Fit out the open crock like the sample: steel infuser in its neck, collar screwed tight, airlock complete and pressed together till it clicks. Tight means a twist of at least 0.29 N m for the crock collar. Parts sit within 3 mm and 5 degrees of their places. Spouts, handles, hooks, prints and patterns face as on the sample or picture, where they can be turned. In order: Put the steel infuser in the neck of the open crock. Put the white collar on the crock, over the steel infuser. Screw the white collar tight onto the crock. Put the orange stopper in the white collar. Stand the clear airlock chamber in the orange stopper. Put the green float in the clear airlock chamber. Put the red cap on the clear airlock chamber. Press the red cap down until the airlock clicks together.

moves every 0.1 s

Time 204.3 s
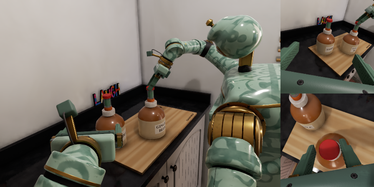C519 R505567467444583501501500600049e589529515 L468554352488519598599505511110e518601285

hold
hold
hold
hold
hold
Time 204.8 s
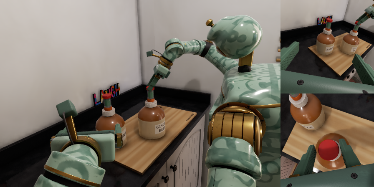C519 R505568467444583501501500600048e589529515 L468554352488519598599505511110e518601285

hold
R501499500
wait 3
R500496501
R500492501
R500490500
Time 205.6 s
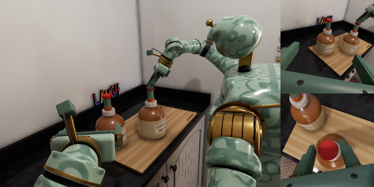C519 R505566468444583501501500600048e589529515 L468554352488519598599505511110e518601285

R499491499
R499494499
hold
R501499500
hold
R501500500500500500460
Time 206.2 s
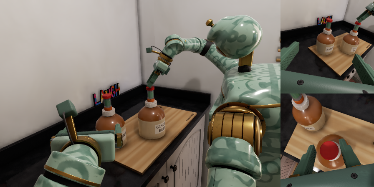C519 R505563467444583501501500600048e589528514 L468554352488519598599505511110e518601285

R500500500500500500460
R500500500500500500460
R500499500500500500483
hold
hold
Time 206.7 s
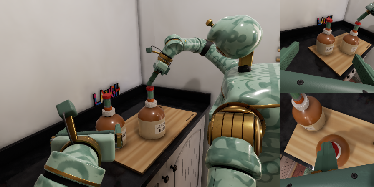C519 R505563468444583501501500600000e589528514 L468554352488519598599505511110e518601285

R501500500
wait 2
R500503500
R500507500
R499509500
R500512500
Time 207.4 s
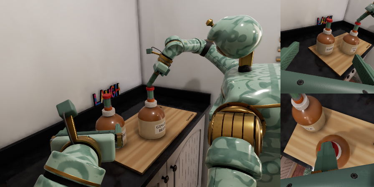C519 R505565467443582501501500600000e589528515 L468554352488519598599505511110e518601285

R499515501
R498518501
R498521500
R498523501
R498524501
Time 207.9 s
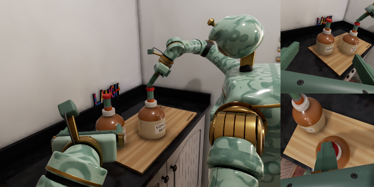C519 R505565467441581501501499600000e589529515 L469554351488519598599505511110e518601285

hold
hold
R498517500
R499510500
R500505500
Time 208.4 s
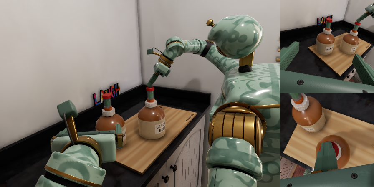C519 R505565467442582501501499600000e589529515 L468554352488519598599505511110e518601285

R500500500
R500499500
hold
hold
hold
R501493500500500500540
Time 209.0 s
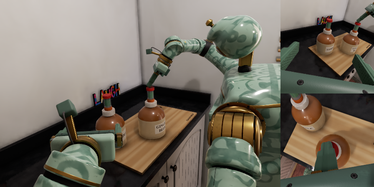C519 R505565467444583501501500600000e589529515 L468554352488519598599505511110e518601285

R502484500500500500540
R507475499500500500540
R512470499500500500530
R516470500
R519473500
